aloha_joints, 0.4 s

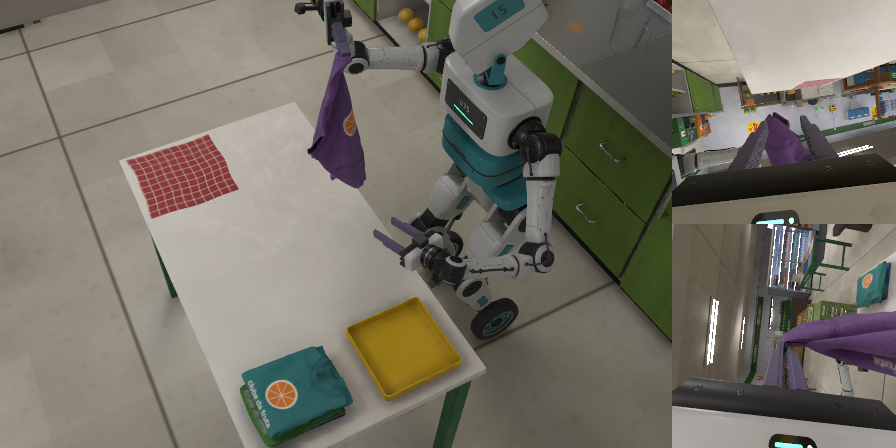R joints 94 18 -15 71 95 -81 -104, 526 -53 1440, 27 96 -6, -4 -6 -100, 5. L joints 24 40 -7 92 114 -75 -65, 509 170 968, 23 -95 -20, 97 24 0, 60. Torso joints 314. Base. Camera 1237 1257 2557, -29 -57 -77, -88 47 -1
[0.412, 0.701, -0.126, 1.613, 1.986, -1.304, -1.129, 0.47, 1.644, 0.315, -0.256, 1.244, 1.666, -1.422, -1.818, 0.04, 0.314, 0.000, 0.000, 0.000]

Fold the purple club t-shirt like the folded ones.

[0.412, 0.700, -0.126, 1.614, 1.987, -1.304, -1.130, 0.47, 1.644, 0.315, -0.256, 1.245, 1.666, -1.421, -1.821, 0.02, 0.314, 0.000, 0.000, 0.000]
